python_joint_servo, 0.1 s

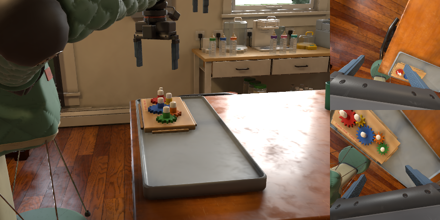R joints -29 107 54 135 117 -95 12, 483 -351 236, 0 0 -100, 71 -70 0, 110. L joints 118 31 -92 88 -67 103 -121, 786 88 367, 0 0 -100, 0 -100 0, 110. Torso joints 443. Camera 253 -1308 420, 24 92 -32, 96 -26 -3
right.servo_j([-0.514, 1.871, 0.944, 2.352, 2.034, -1.662, 0.216])
right.gripper.move(0.110)
left.servo_j([2.052, 0.538, -1.603, 1.531, -1.166, 1.794, -2.109])
left.gripper.move(0.110)
torso.move(0.443)

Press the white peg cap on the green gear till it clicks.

finish()
